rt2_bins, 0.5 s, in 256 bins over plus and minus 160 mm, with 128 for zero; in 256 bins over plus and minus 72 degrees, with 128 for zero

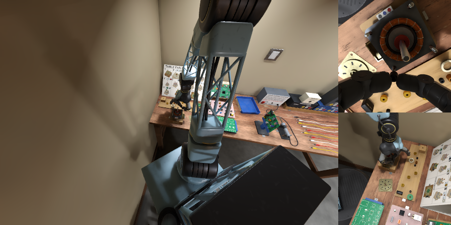R 469 -214 125, 0 0 -100, 97 24 0, 5, tips 0 -16 158, 30 101 173, 0 12 159, -30 99 174. Base. Camera 5 167 836, 53 -29 -80, -49 -87 0

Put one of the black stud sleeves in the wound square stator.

0 128 128 119 128 128 128 255 128 128 128 128 128 128 128 128 128 128 128 128 128 128 128
